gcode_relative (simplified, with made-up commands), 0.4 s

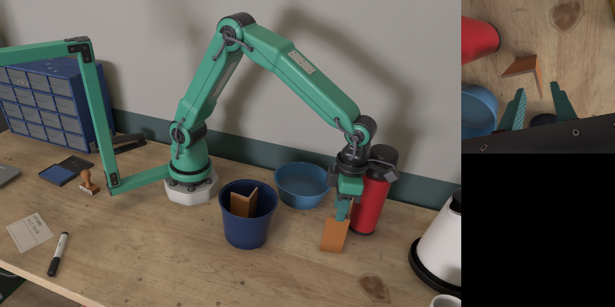R 426 189 150, -1 0 -100, 73 -68 0, 37. Camera 792 -363 712, -70 45 -55, 53 85 1

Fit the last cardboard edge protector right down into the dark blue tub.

G91 G1 X0.9 Y-0.4 Z-9.1
